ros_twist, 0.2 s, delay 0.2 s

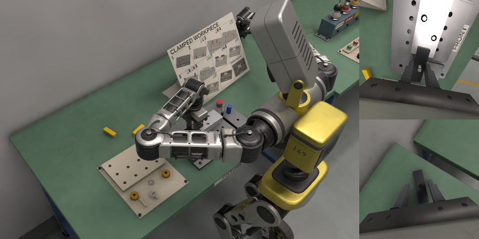R 641 -530 41, 33 -38 -87, -75 -66 0, 45. L 338 152 91, 0 0 -100, -100 7 0, 28. Base. Camera -303 875 1185, 48 -48 -74, -71 -71 1

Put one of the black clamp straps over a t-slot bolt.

right_twist: {linear: {x: -0.002, y: -0.001, z: -0.034}, angular: {x: 0.00, y: 0.00, z: 0.00}}
right_gripper: {position: 0.045}
left_twist: {linear: {x: 0.000, y: 0.000, z: 0.000}, angular: {x: 0.00, y: 0.00, z: 0.00}}
left_gripper: {position: 0.041}
cmd_vel: {linear: {x: 0.000, y: 0.000}, angular: {z: 0.00}}
